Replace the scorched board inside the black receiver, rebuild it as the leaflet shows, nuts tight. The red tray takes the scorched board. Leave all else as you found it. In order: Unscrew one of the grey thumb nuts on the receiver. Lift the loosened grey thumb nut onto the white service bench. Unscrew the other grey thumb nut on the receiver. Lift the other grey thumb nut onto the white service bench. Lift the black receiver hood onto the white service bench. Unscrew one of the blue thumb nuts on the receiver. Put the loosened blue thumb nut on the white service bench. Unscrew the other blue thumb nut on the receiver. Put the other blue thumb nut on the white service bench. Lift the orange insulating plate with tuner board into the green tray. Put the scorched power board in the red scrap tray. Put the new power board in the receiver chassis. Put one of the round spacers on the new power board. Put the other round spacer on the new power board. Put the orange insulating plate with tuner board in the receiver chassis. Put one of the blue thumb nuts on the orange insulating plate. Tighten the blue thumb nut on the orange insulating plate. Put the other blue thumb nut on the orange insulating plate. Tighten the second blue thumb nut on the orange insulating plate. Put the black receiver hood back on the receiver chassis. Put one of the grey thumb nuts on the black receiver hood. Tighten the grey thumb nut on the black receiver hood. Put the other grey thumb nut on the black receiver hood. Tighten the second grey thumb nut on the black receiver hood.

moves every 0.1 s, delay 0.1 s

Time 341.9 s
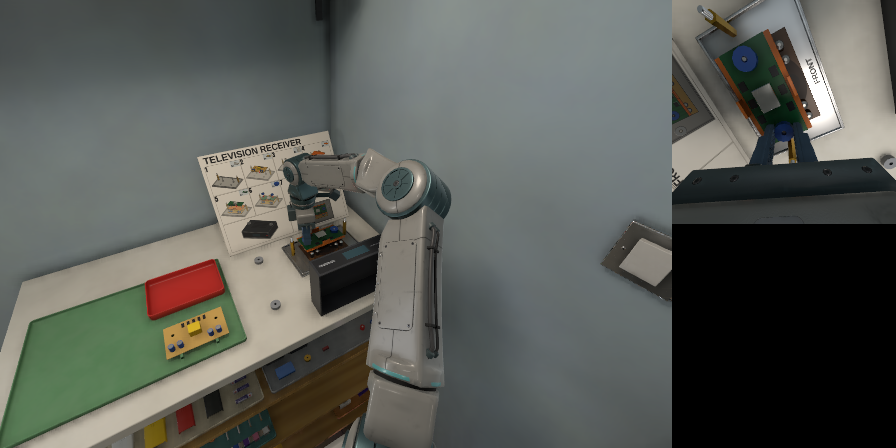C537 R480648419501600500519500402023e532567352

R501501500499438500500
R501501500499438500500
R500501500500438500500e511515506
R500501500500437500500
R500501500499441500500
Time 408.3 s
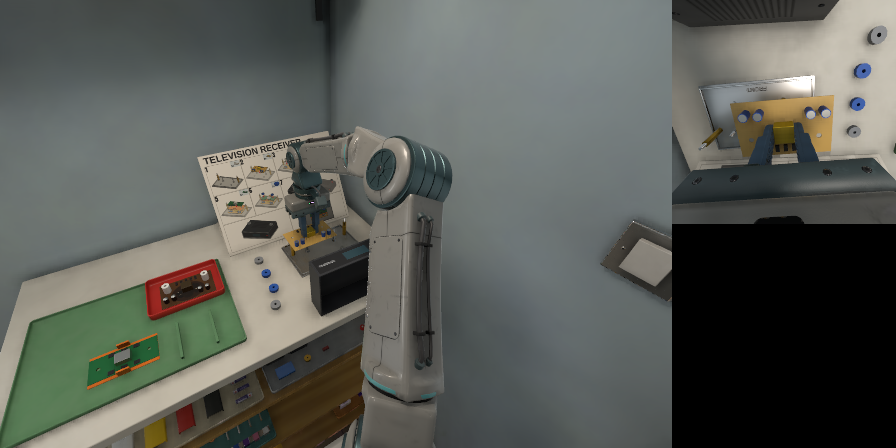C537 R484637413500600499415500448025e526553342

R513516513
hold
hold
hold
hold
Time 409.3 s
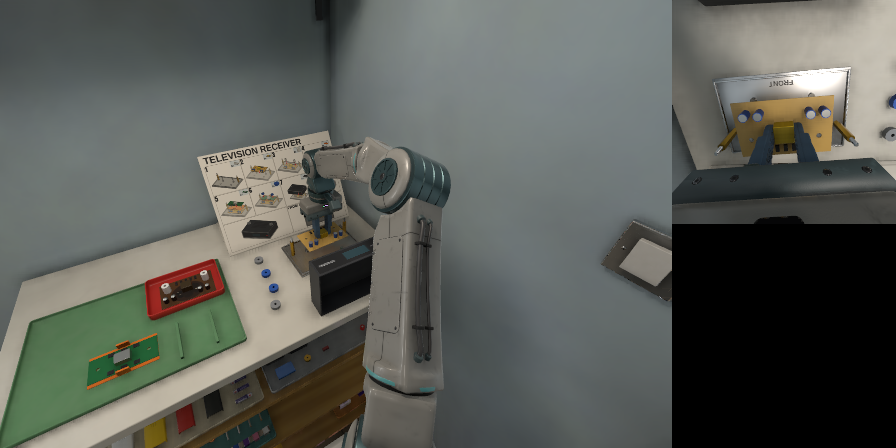C537 R492645422501600500415501447025e528559347

R500501500500499501500
hold
hold
hold
R500508500
R500516500
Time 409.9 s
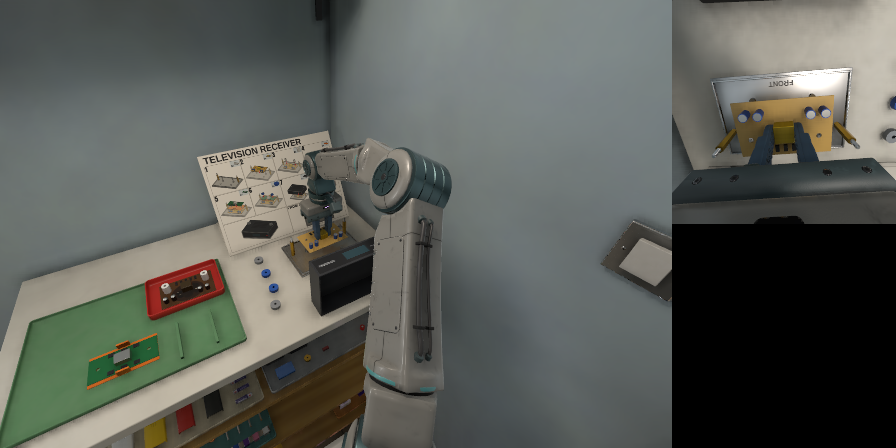C537 R492646422500600500416500446025e528559347

R499521500
R499519500500500500504
R499516500
R499510500
hold
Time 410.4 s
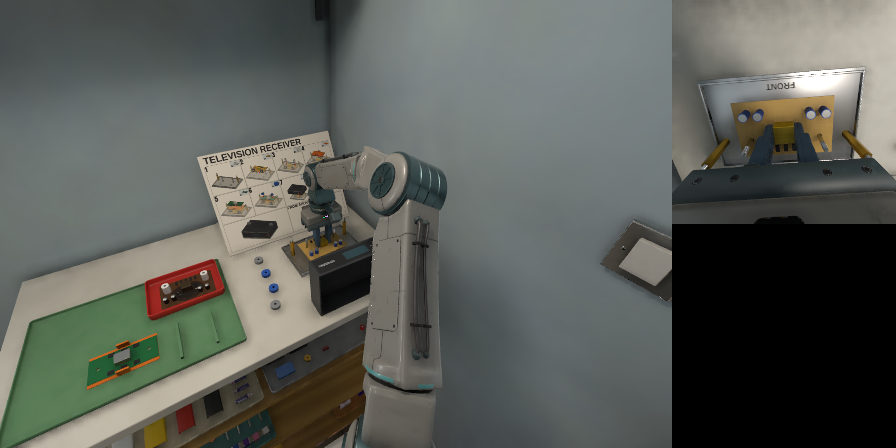C537 R492654422501600500416500446025e528562350

hold
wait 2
R499501500499500501515
hold
R500501500
R501500500500500500500
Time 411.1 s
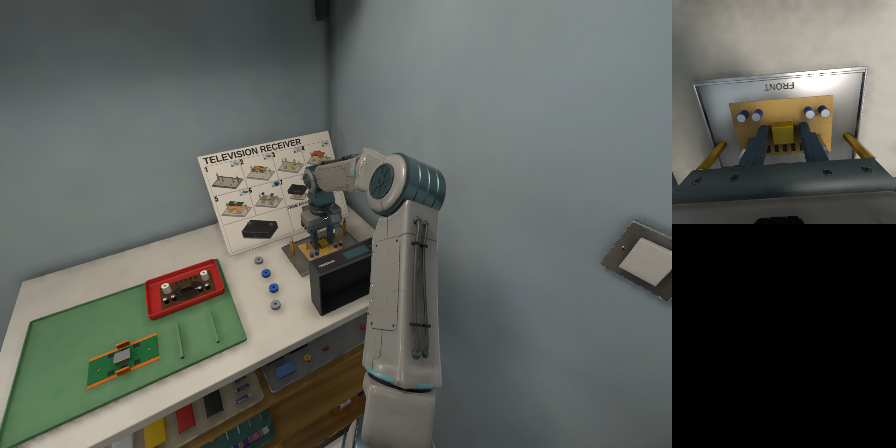C537 R492655422500600499415500447040e528563350

hold
hold
hold
R500487499
R500474499
R500464500
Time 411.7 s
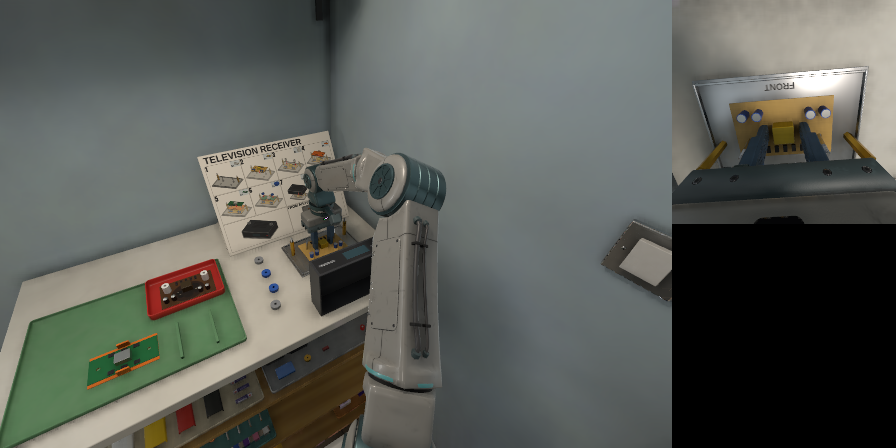C537 R492654422500600499415500447040e528562349

R499465499
R490467496e497490492
R479471490500500500490
R464482485500501500500
R454493480
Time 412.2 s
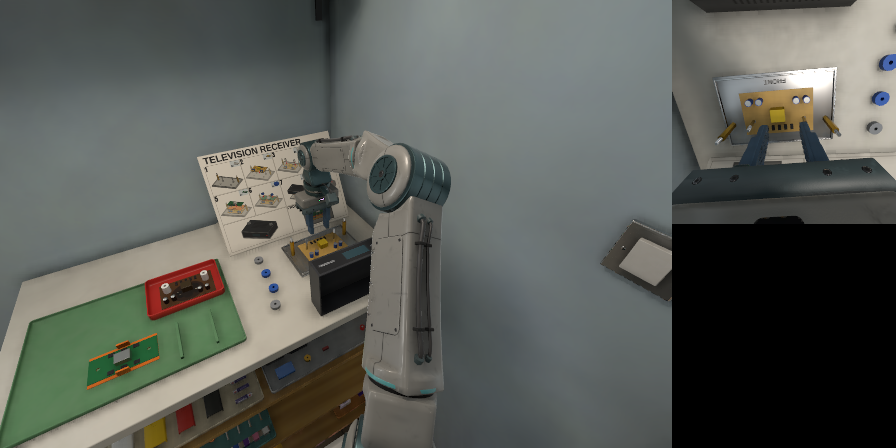C537 R488638420500600500415500447038e526556345

R448500478
R448500477500501500500
R449500477e477499499
R449500477500501500500
R449500478
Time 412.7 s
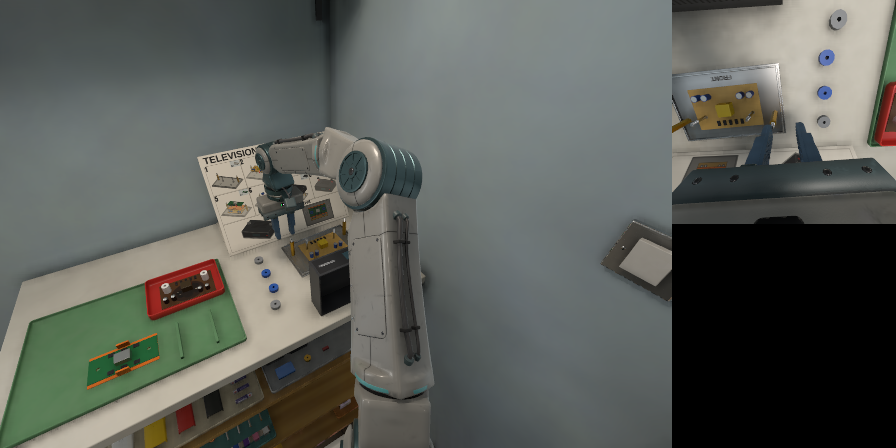C537 R464636410501600500414501448030e515553343

R448500478500501500500
R448500478
R448500478500501501500
R449500478e472507500
R449500477500501500500e471509500
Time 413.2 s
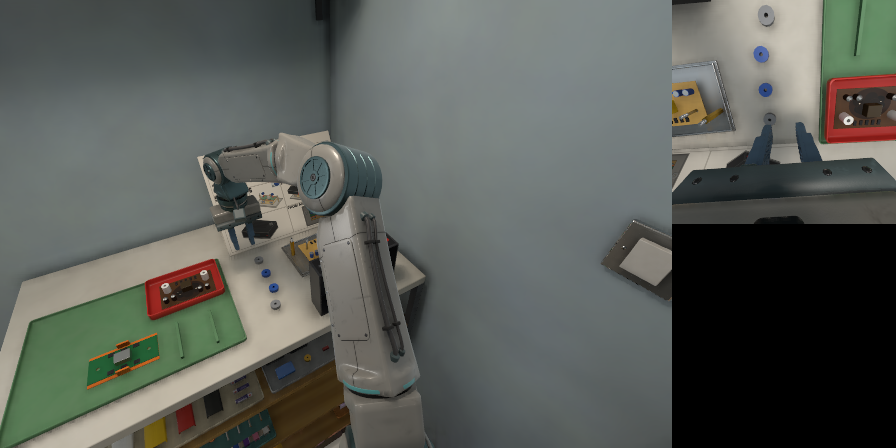C537 R438636399501600500414501449030e500554342

R449500477500501500500
R448500477
R448500478500501500500
R449500478
R449502478500501500500
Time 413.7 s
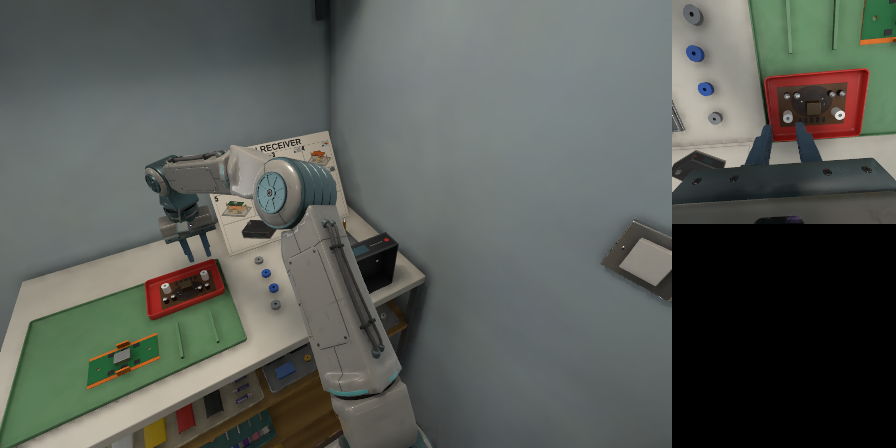C537 R412636388501600500413501451030e484560341

R451505479
R463519484e473521499
R477530490
R491525496
hold
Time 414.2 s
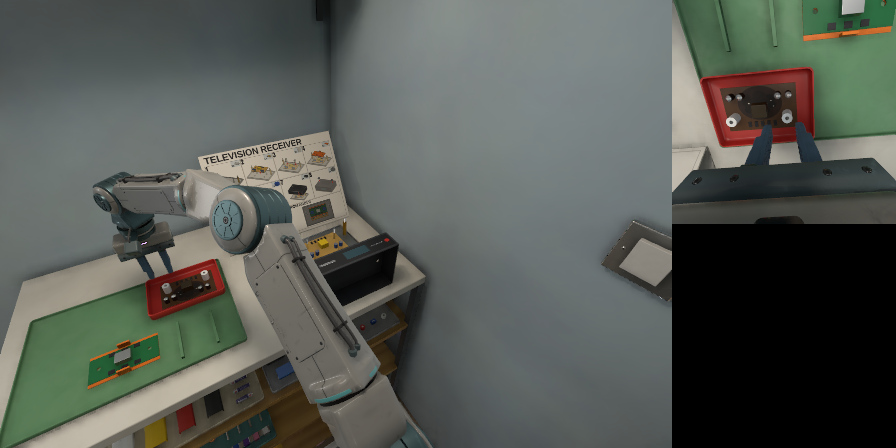C537 R392643379501600500413501452030e468570340

hold
R501500500
hold
R500507500
R501518501500501501500
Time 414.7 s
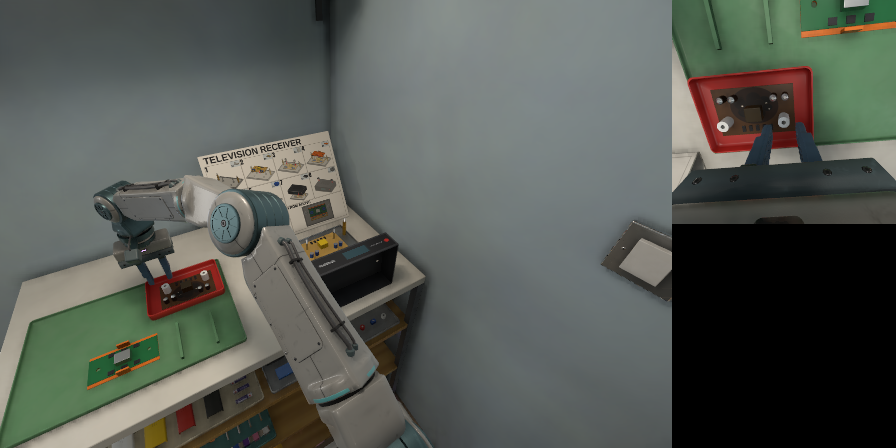C537 R391645379501600500413501451030e468571340

R501526501
R501524501
R500515500
R500507500
hold
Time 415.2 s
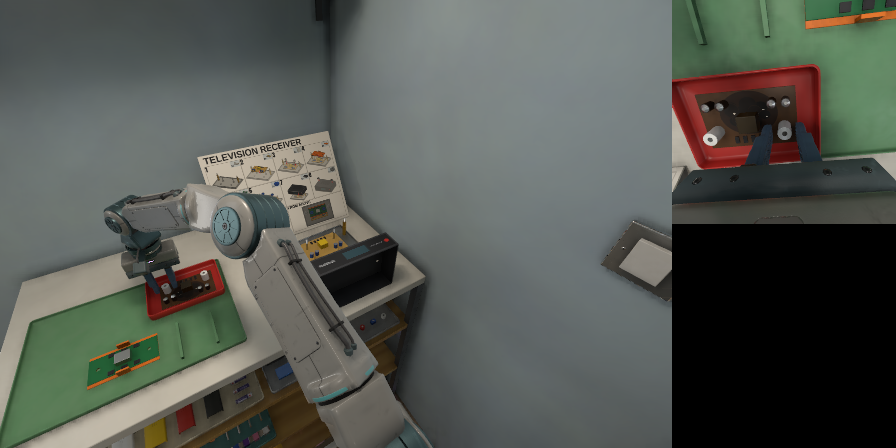C537 R391655379500600500412500452030e467574341

hold
R500500500500500500485
hold
hold
hold
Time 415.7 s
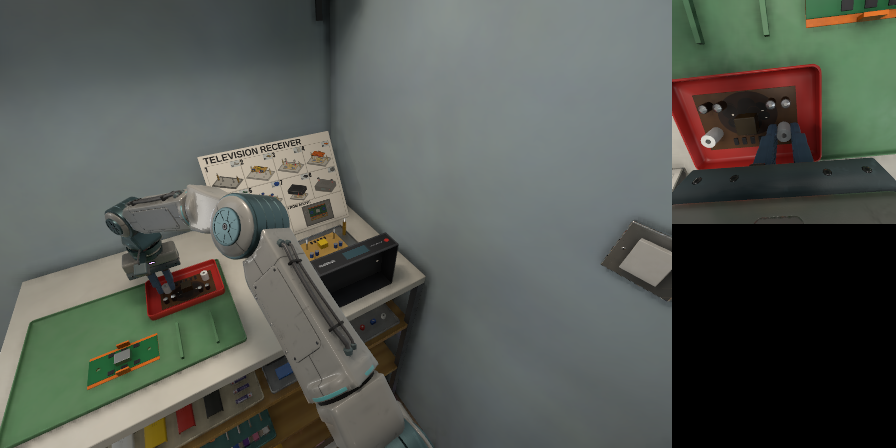C537 R391655379500600500412500452017e467574342

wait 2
R501487500
R501473500
R503458501
R508454503
R523463511500499500500e521482500
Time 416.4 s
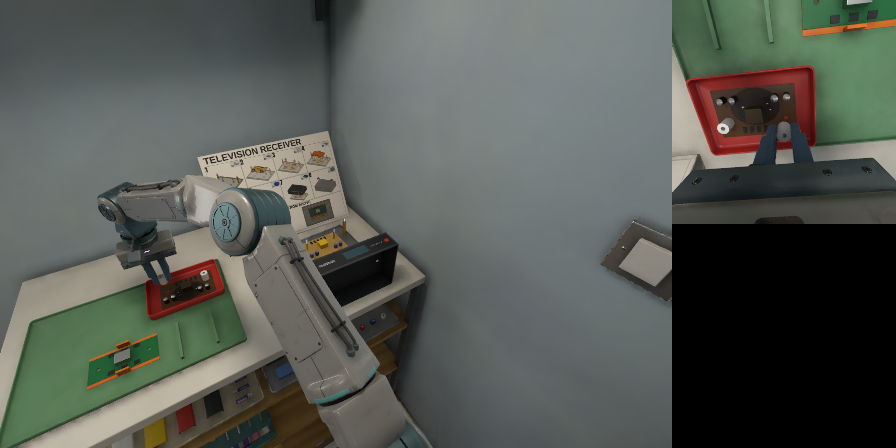C537 R392644379500600500412500452017e468570340

R539478518
R549493523
R550498523500499500500
R550500522
R551500524500499499500
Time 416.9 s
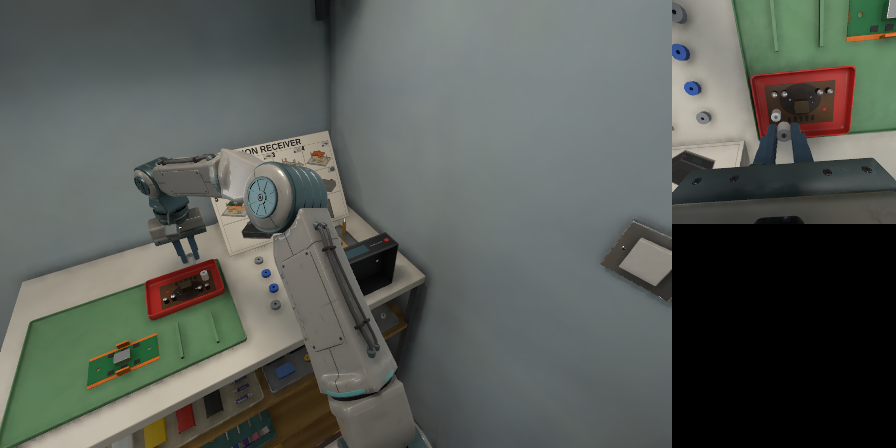C537 R412636388500600500413500451017e483561341

R552500524500499499500e534491505
R551500523e534493505
R551499523500499500500
R550499523
R550500523500499500500
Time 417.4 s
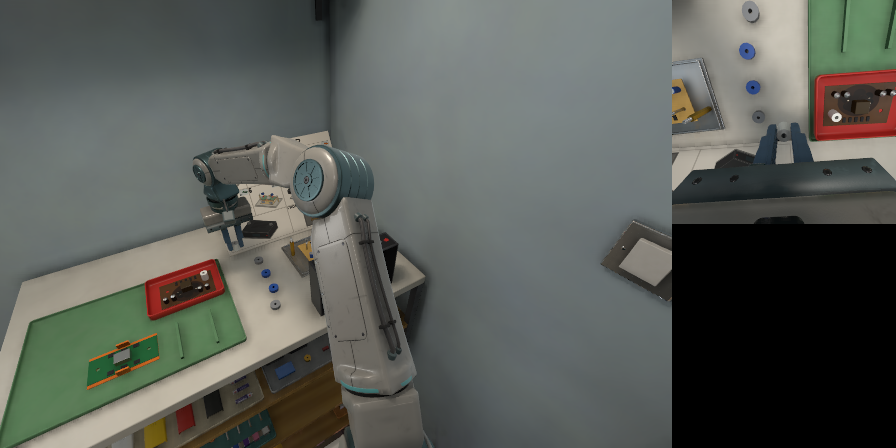C537 R438636400500600500414500449017e499556343

R551500523
R551500523500499499500
R551500523e527502504
R551500523500499500500
R550502523
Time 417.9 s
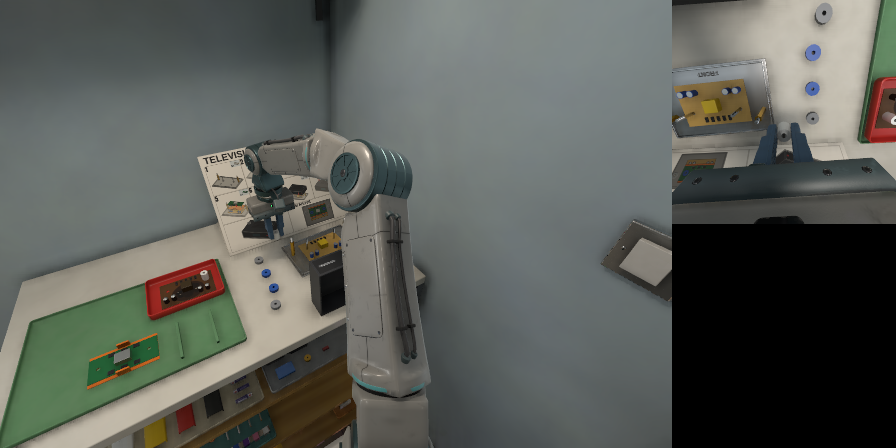C537 R460636410501600500414501448017e513554344

R544507520500499500500
R534514516
R520512509
hold
hold
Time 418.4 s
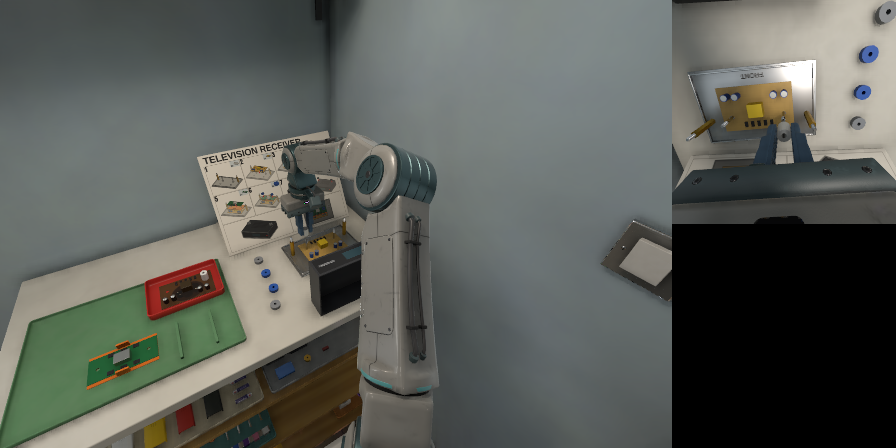C537 R480640418500600500415500447017e522557346

hold
hold
R500506500
R500511500
R500513500
R500509500
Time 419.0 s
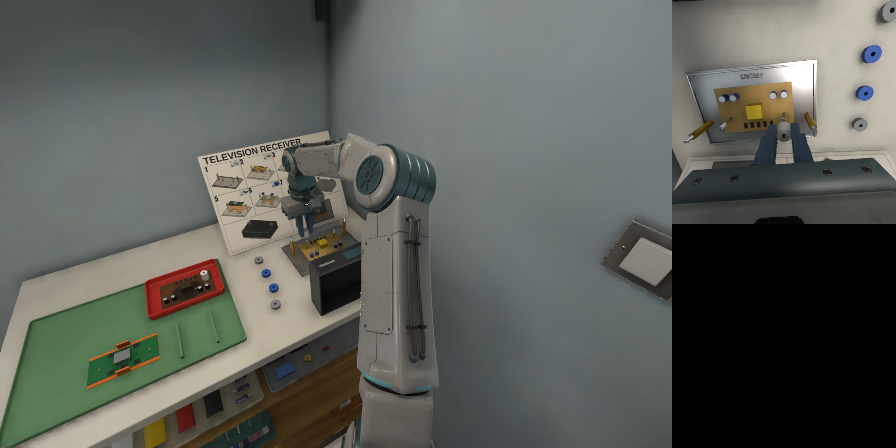C537 R480642419500600500415500447017e522557346

R500507500
R500505500
R500503500
hold
hold
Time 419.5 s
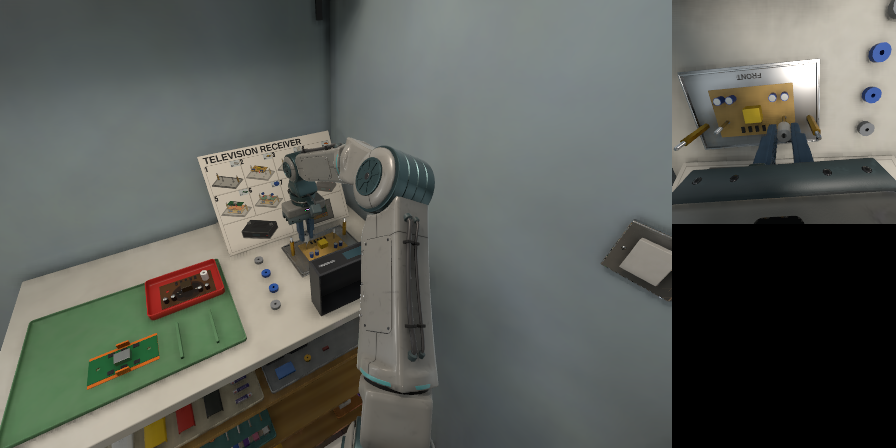C537 R480645419500600500415500447017e522558347

R500508500
R499516500
R499521500
R500519500
R500513500
R500508500
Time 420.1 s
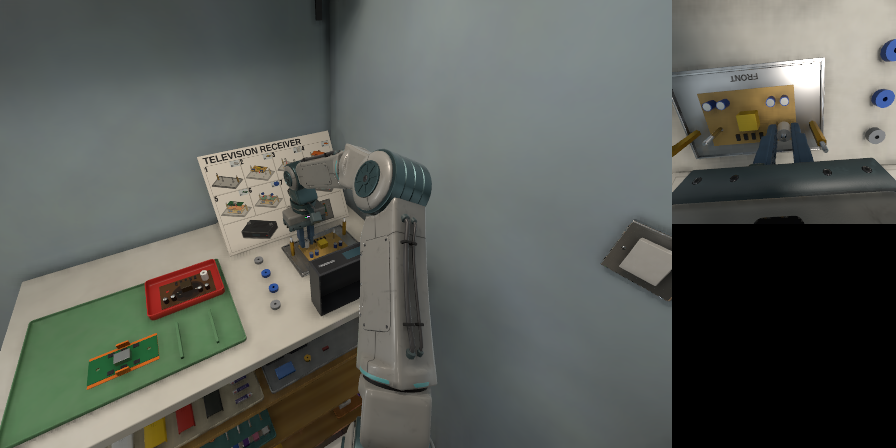C537 R480652419500600500415500447017e522561349

R500504500
hold
hold
R500502500500500500513
hold
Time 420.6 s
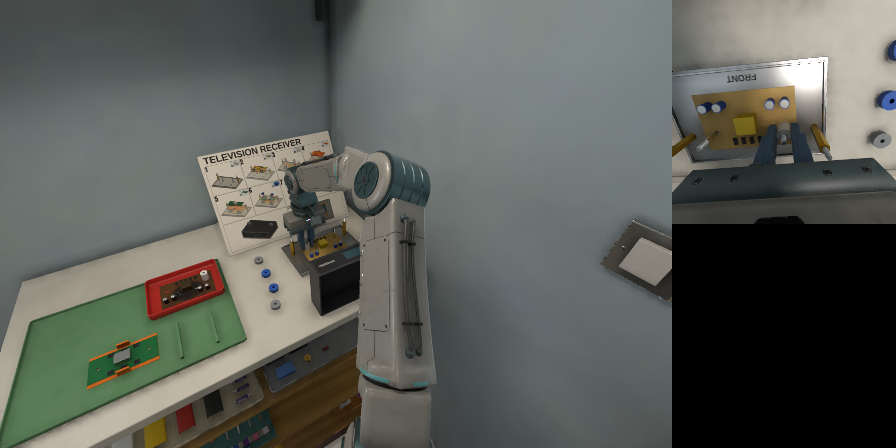C537 R480654419500600500415500447017e522561350

hold
hold
hold
hold
R500486500e503497498
R500471500
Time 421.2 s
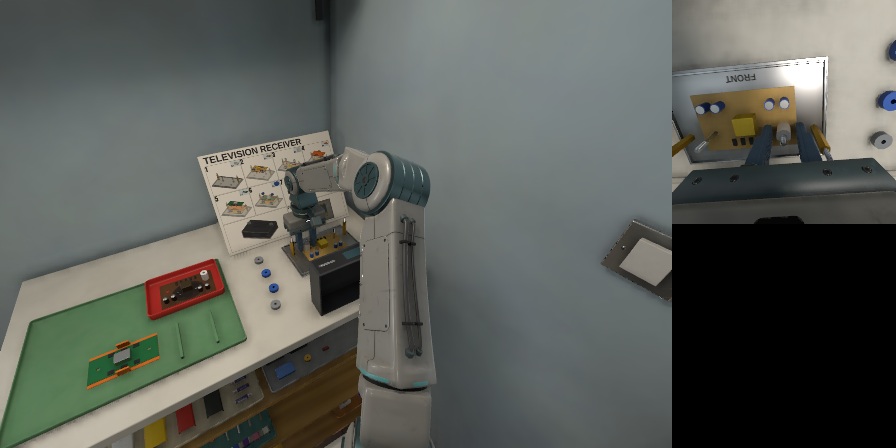C537 R480655419500600500415500447030e522562350

R499459500
R495459498
R479468491
R462479483499501500500
R449491478
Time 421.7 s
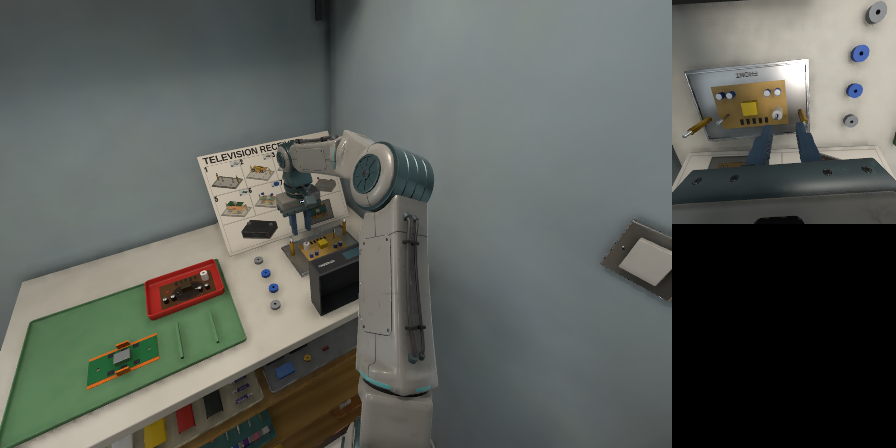C537 R475637417500600500415500447030e521556345

R447497477500502500500e475498498
R447500477e474501499
R446500477500501500500e473502500
R445500477500501500500e470504500
R446500476
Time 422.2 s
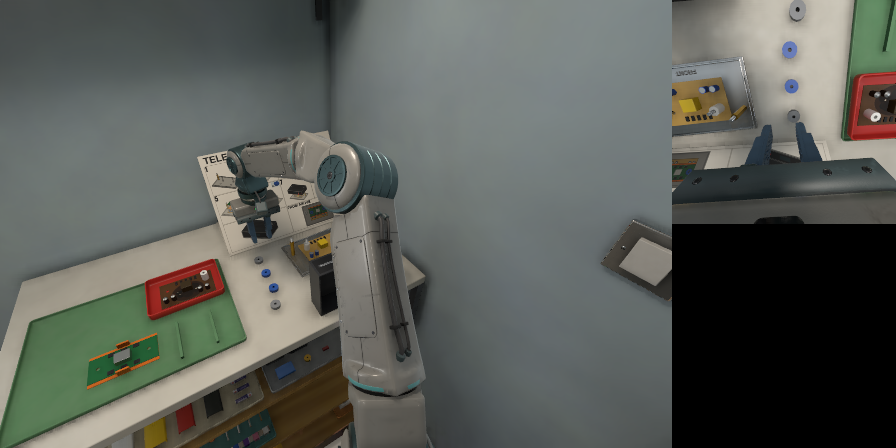C537 R448636405501600500414500449030e508555344

R446500477500501500500
R446500477500501500500
R446502477
R449505478500501501500
R460518483500501501500
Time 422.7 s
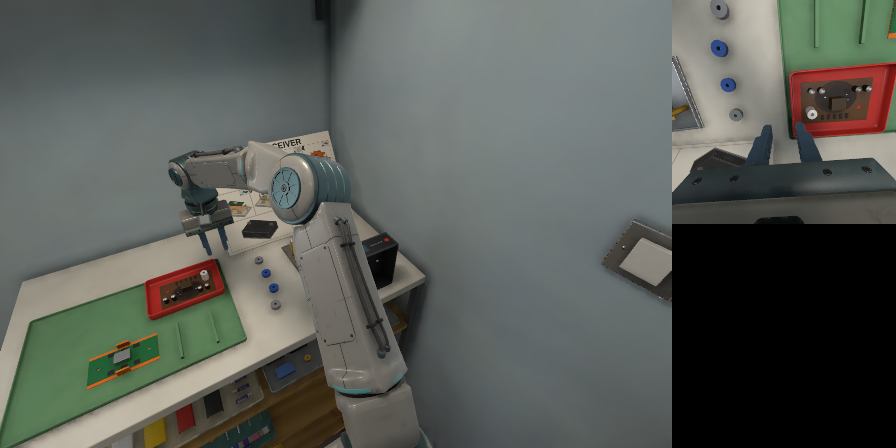C537 R421636394501600500413501451030e491558343

R475531489e483516506
R489526496e493512506
Re498505503
hold
hold
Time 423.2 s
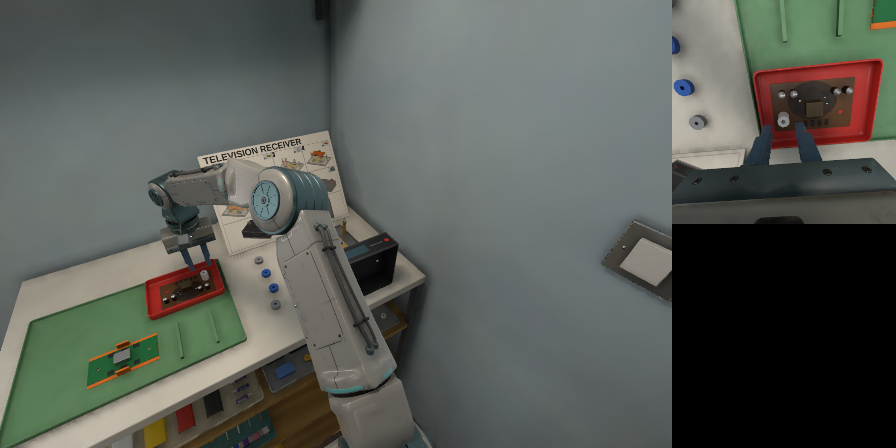C537 R412645390501600500412500452030e483564344

hold
R501513500
R501524500
R501528500
R500520500
R500511499
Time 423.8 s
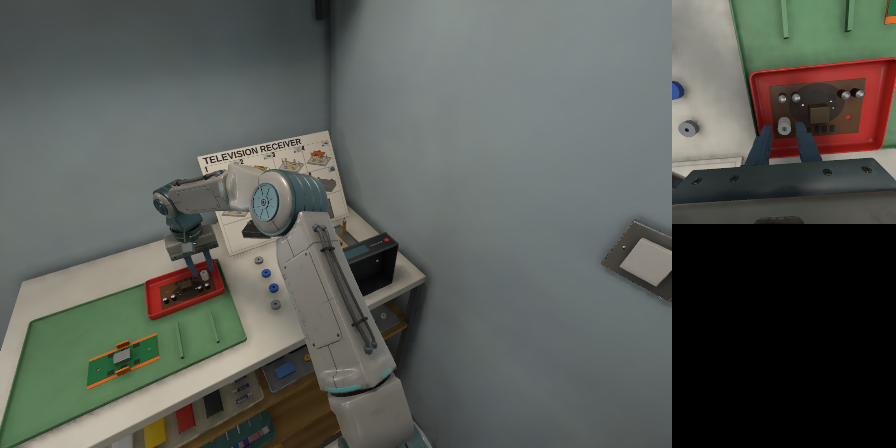C537 R413652390501600500412500452030e482566345

hold
hold
R500499500500500500485
hold
hold
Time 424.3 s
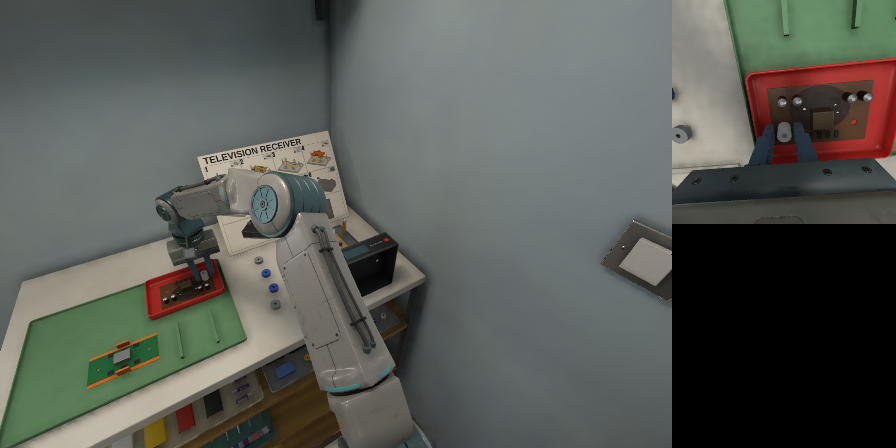C537 R412655390500600500413500452018e482567346

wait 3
R500487500
R501473500
R503458501e507486493
R509455504e511485493
R524464512e519485496
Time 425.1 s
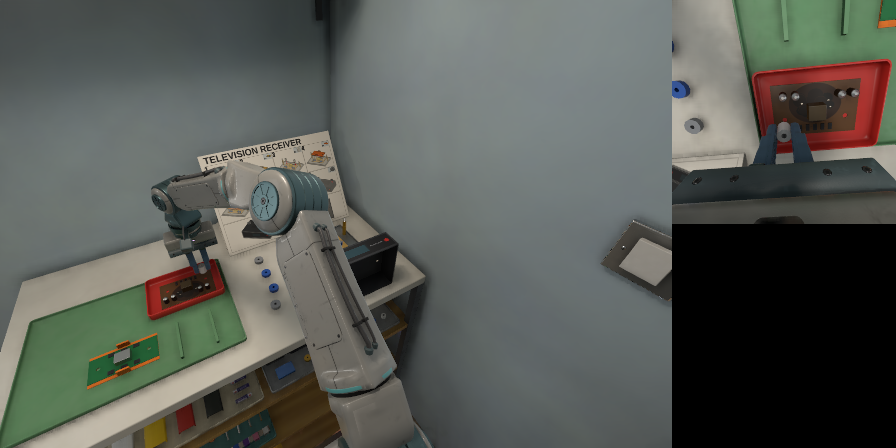C537 R413646390500600500413500451017e483564344

R539479518e526486499
R548492523e531489503
R550498524500499500500e532491503
R551501524e531494504
R551500524500499499500e529496503
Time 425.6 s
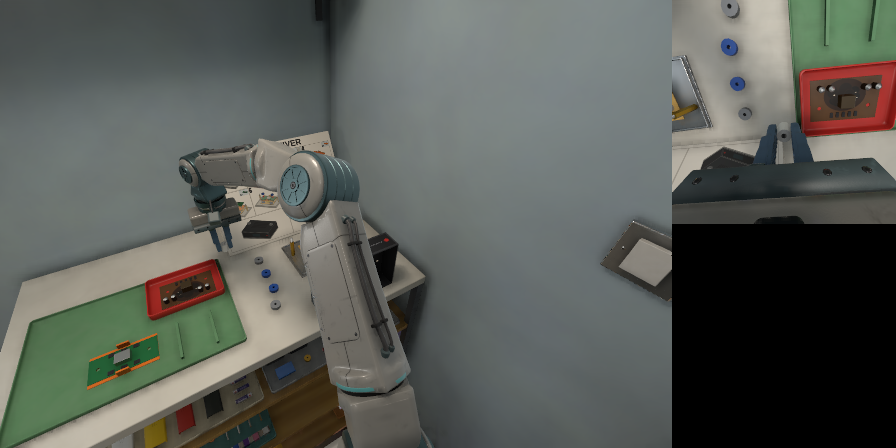C537 R428636398500600500413500452017e496558344

R551499524500499499500
R550500524
R550500524500499500500
R550500524500499500500
R551500524500499500500
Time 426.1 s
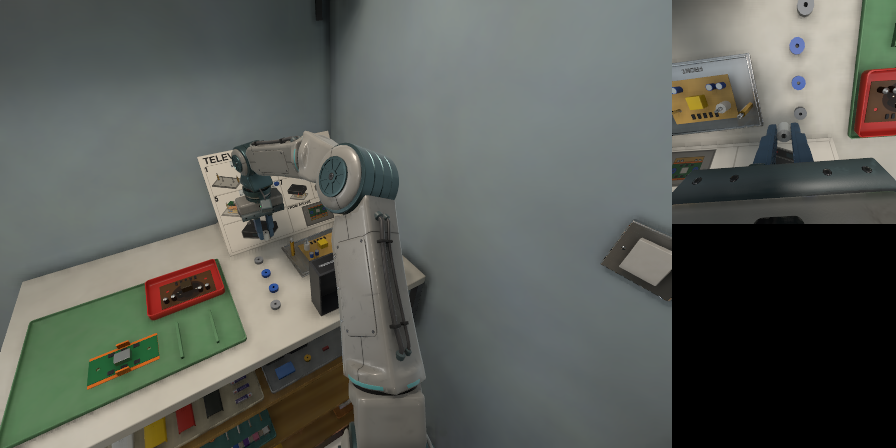C537 R453636409501600500413501450017e510556345

R551500524e526505505
R551500524500499500500e525507506
R550500524e523508506
R550500524500499499500e521509506
R549501523500499499500
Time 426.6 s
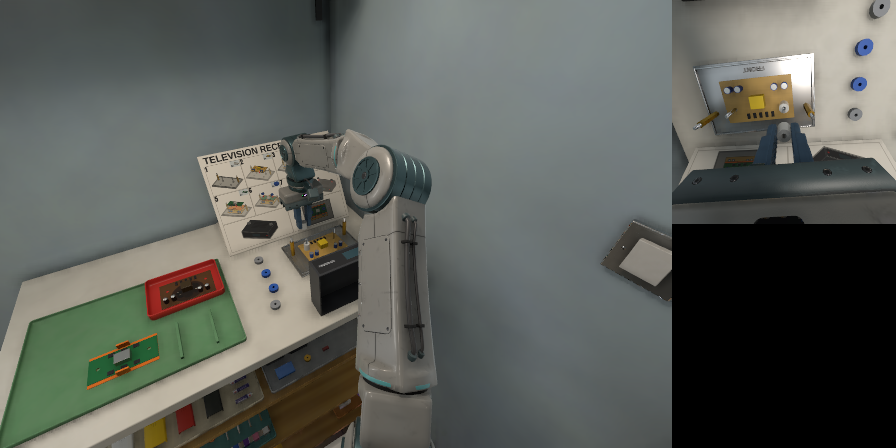C537 R479636421500600500415500448017e522558347

R544508521
R534514516
R519512510
R508505504
hold
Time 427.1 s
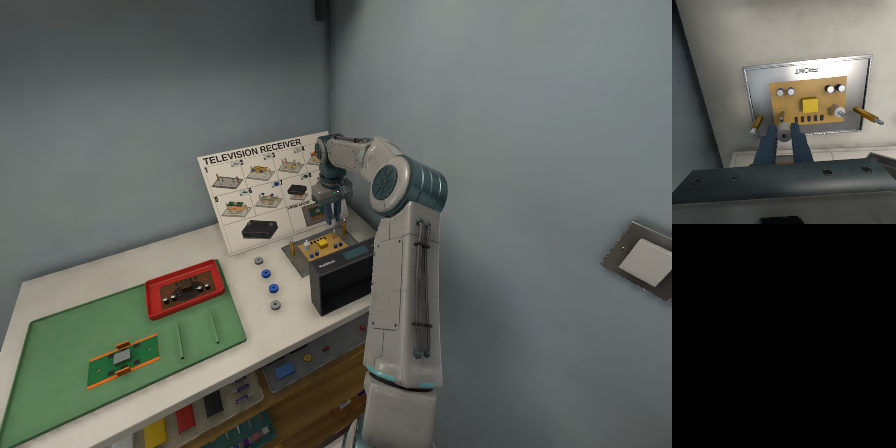C537 R500640431501600499415500447017e529564351

hold
hold
R499506499
R499511499
R499512499
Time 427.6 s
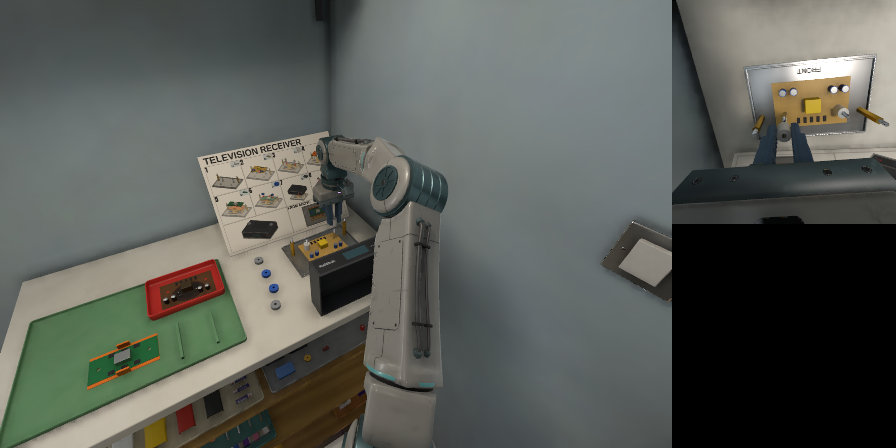C537 R500641431501600500415501447017e529564351

R499509500
R500506500
R500506500
hold
hold
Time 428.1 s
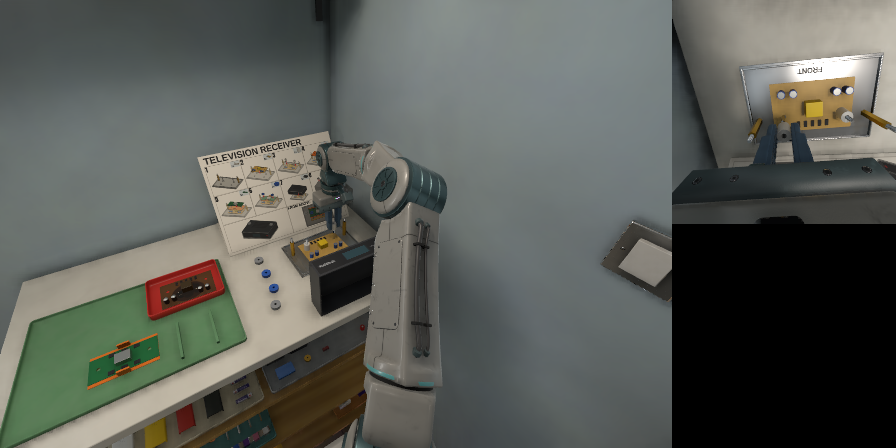C537 R500645431501600500415501447017e529565352

R500503500
R500502501
R499502501
R499502500
hold
R500502498
R500502498500500501500
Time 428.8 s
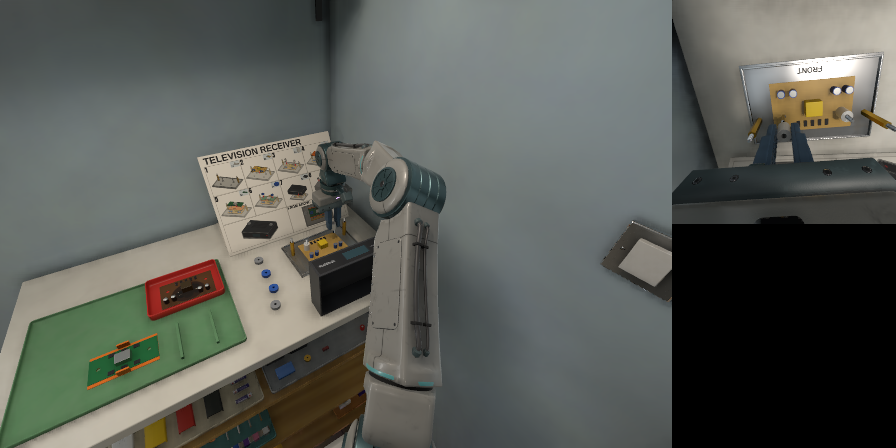C537 R500645431501600500415501447017e529565352

R501502498
hold
R502502499
R502502500
R502502501
hold
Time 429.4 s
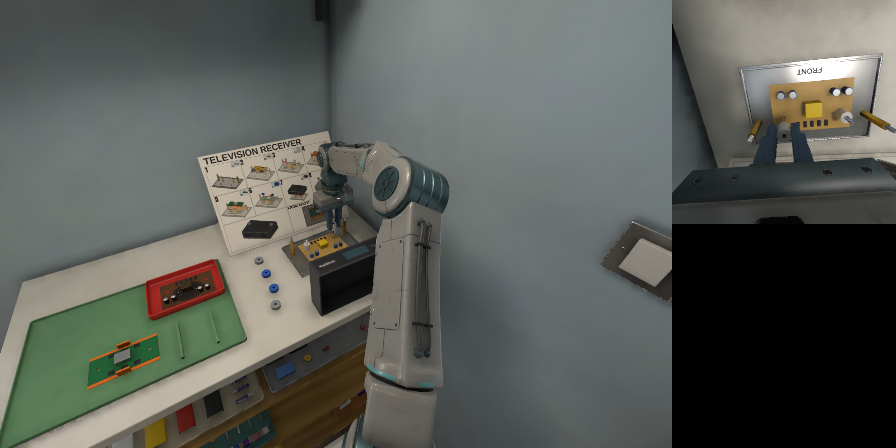C537 R500645431500600500415500447017e530565351

R500501501
R499499501
hold
R499500501
hold
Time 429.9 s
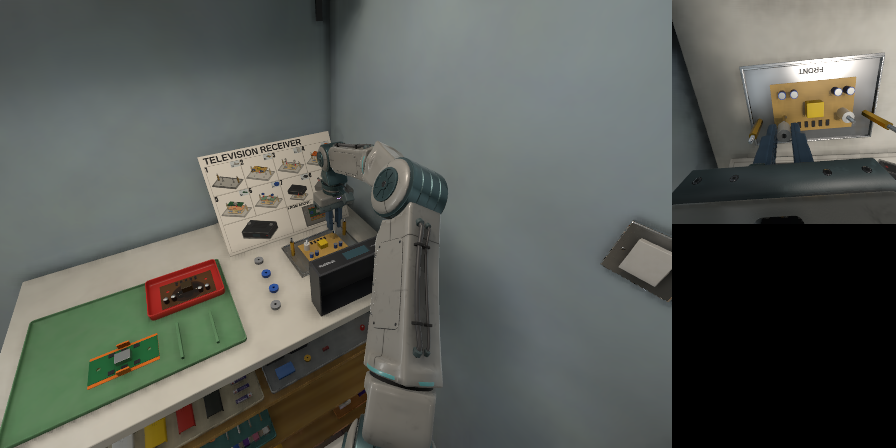C537 R500645431500600499415500447017e530565352

R499500500
hold
R499501499
hold
R500501500
R500501500
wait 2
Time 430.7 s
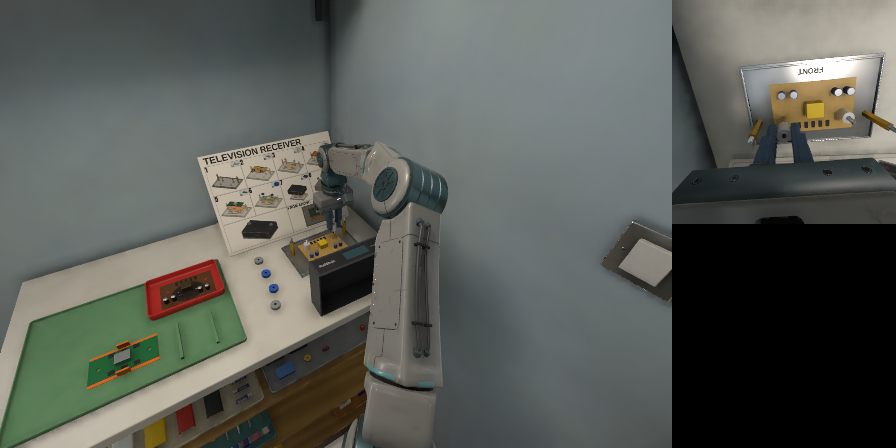C537 R500646431500600500415500447017e530565352

hold
R500508500
R500515500
R499520500
R499519500
R499514500
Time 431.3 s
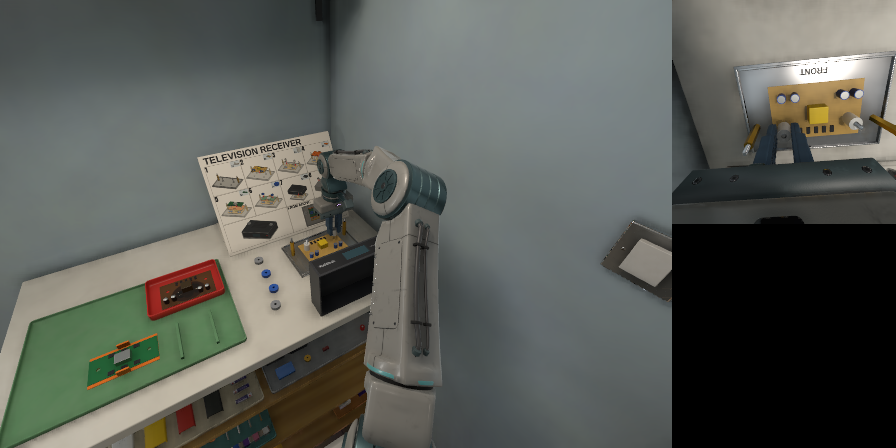C537 R500651431500600500415500447017e530567353

R499509500
R499504500
hold
hold
R500501500500500500513
hold
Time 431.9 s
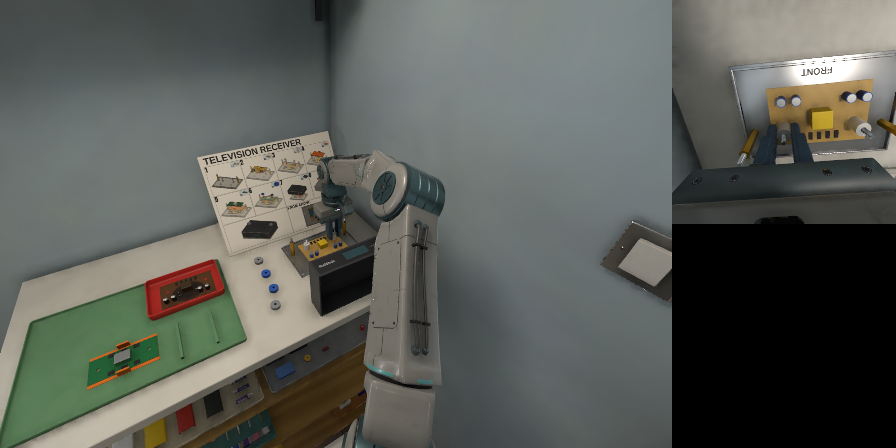C537 R500654431500600500415500447017e530568354

hold
R500499500
hold
hold
hold
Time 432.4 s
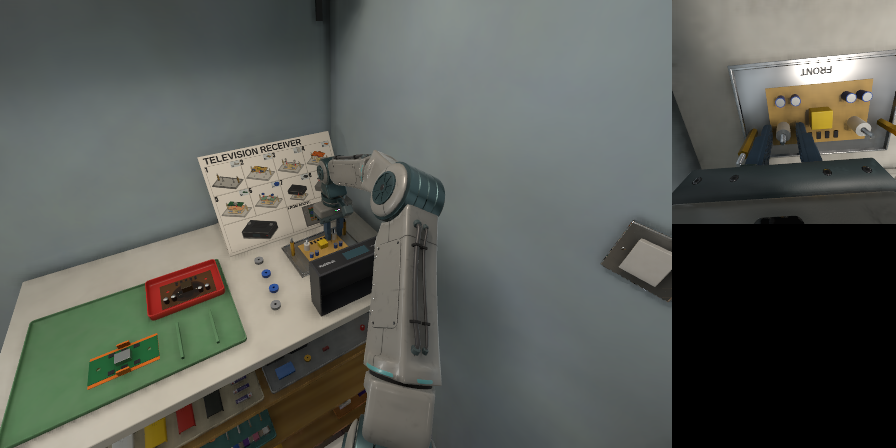C537 R500655431500600500415500447030e530568354

R500487500e502497497
R500473500e502493494
R500461500
R497460497500501500500
R485467487500506500500
R471477474500512500540
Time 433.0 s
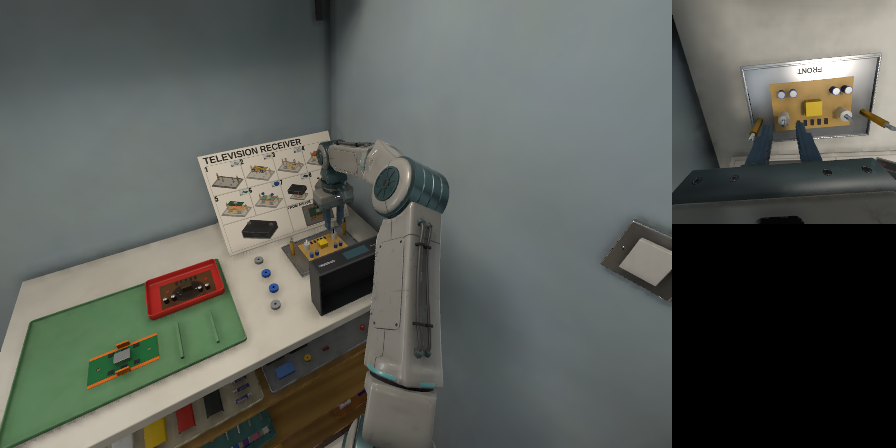C537 R500642431500600500415500448030e530564351

R461489465500516500540
R458496463500517500540
R458500463500517500500e483481483
R457500463500517500500e483483484
R457500462499517500500
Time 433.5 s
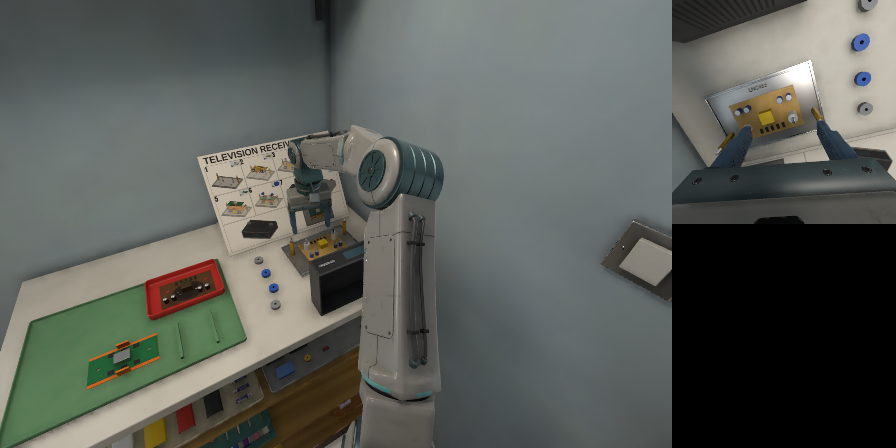C537 R482636415501600500404501471085e522552341

R457500462499518501500
R458500462500518501500
R458500463500518500500
R457500463500517500500
R457500463500517500500
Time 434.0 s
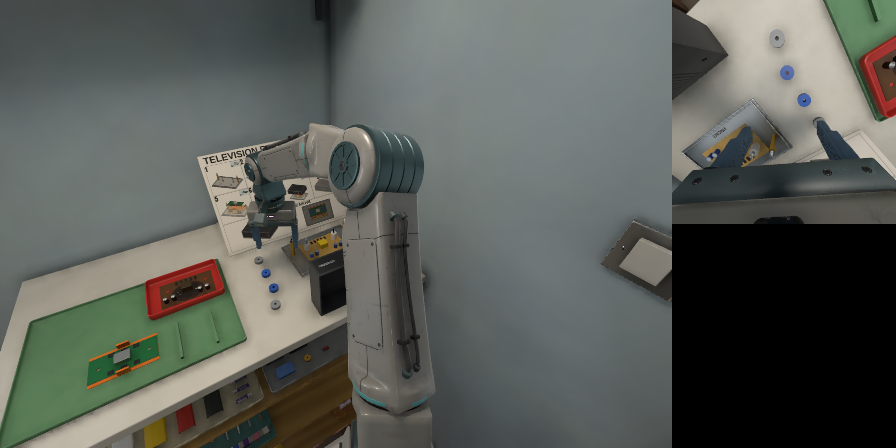C537 R461636397501600500400501501085e511545333

R457499462500517501500e480493487
R457499462500518501500e480495489
R458500462500518500500e479497489
R458500463500518500500
R457500462500517500500
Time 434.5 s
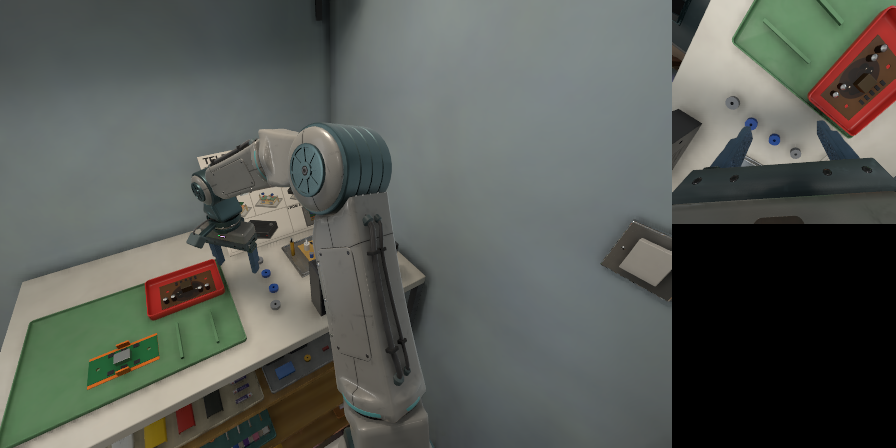C537 R442636380500600500404500528085e500541326

R457500463500517501500
R457500463500517501500
R457500463500518501500
R457500462499518500500
R457500462500518500500
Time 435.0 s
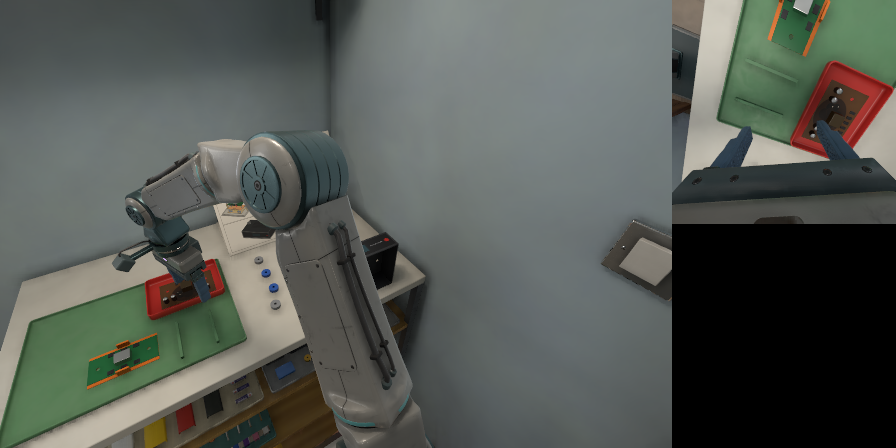C537 R418635360500600501419500558085e488541320

R458500462500517500500e474507492
R458500462500517501500
R458501463500517501500
R459505465500517500500
R469519473500513500500
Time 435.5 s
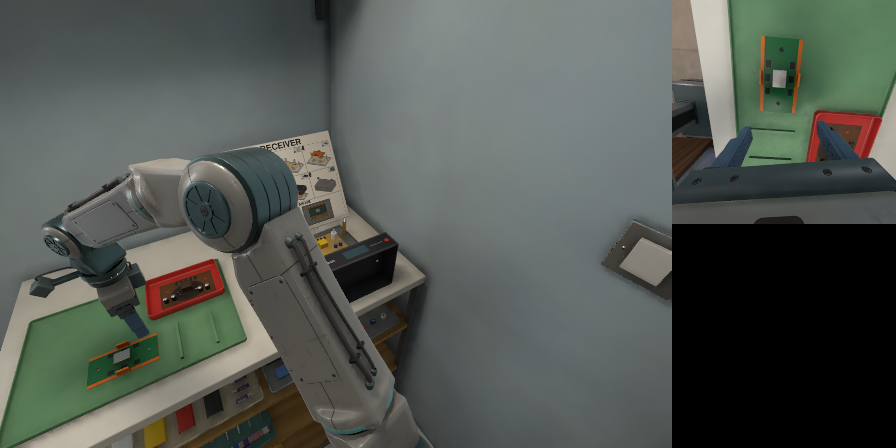C537 R397636341500600500440500580085e474545315

R481531484500508500500
R493525493
R498511497
R500500500500500501500
hold
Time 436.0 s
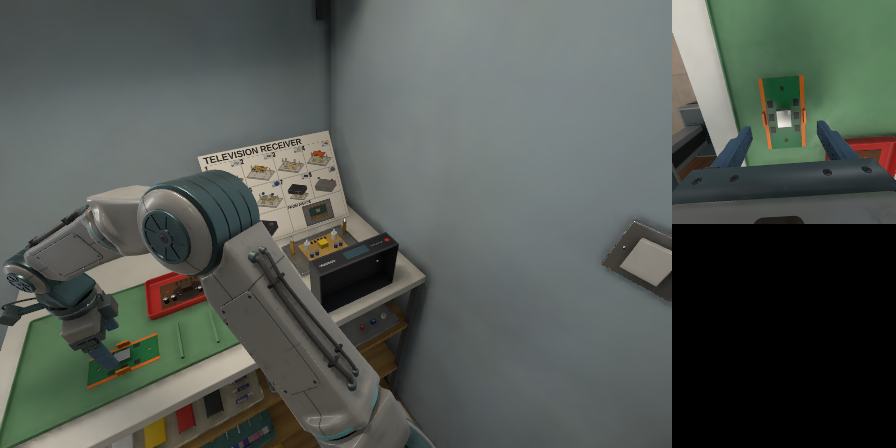C537 R388645333501600500451500587085e465550313

hold
R500500500
R500503500
R500516500
R500530501
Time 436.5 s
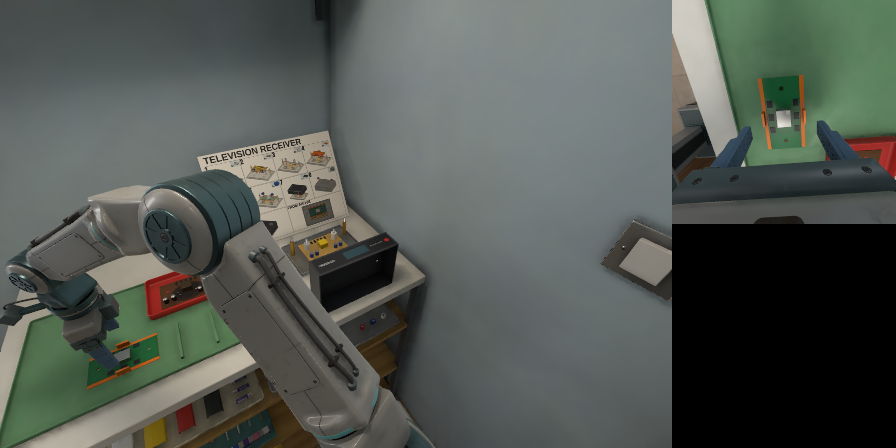C537 R387645333501600500451500587085e465550314

R500533501e491512509
R500525501
R500513500
hold
hold
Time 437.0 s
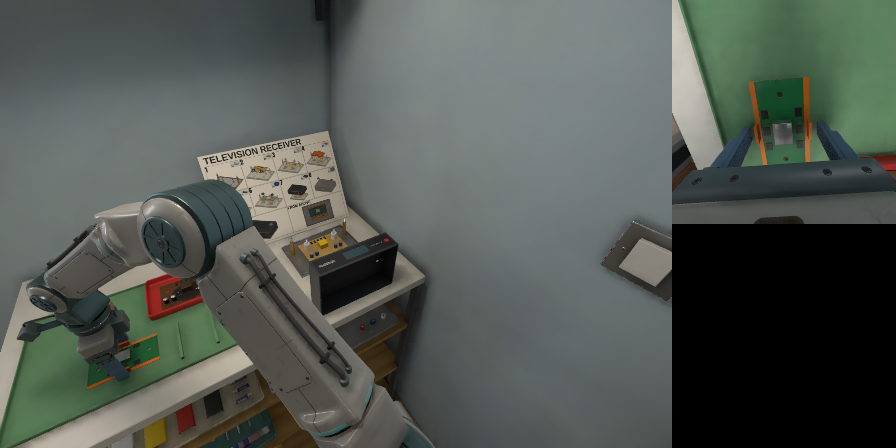C537 R387658334501600500451500587085e461555316

hold
R501500500500500500484
hold
hold
hold
hold
